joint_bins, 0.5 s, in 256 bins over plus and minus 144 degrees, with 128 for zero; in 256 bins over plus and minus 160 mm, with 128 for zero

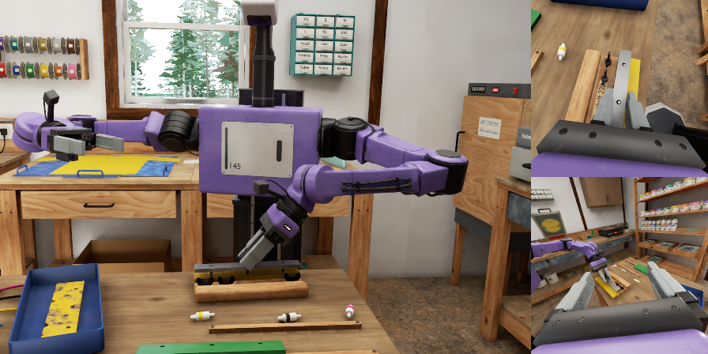R joints 136 93 50 110 154 64 -100, 482 -266 274, 32 95 -7, 95 -31 5, 94. L joints 75 54 97 118 71 57 -25, 480 49 53, 22 -62 -75, -94 -33 0, 25. Torso joints 648. Camera 1385 232 413, -97 -16 -20, -17 99 2

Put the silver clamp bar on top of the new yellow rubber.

128 128 128 128 128 128 128 255 127 128 127 128 127 127 128 2 128
